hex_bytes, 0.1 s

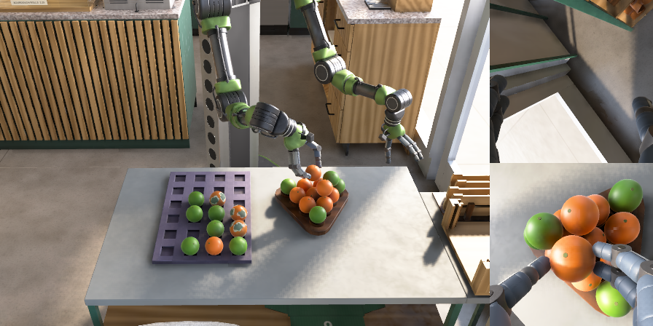R 201 897 1202, 44 85 -28, -72 15 -68, 43, tips 0 -30 145, 12 30 147, -12 30 146. L 599 1077 1506, 35 82 -44, -51 57 65, 126, tips 0 75 145, 12 -74 147, -12 -74 147. Camera 1781, -1 59 81, 100 1 0

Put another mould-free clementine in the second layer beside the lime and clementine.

7F07FF827800800800C74800800800800800800800800800800800800800800800000800800800800800800800800800
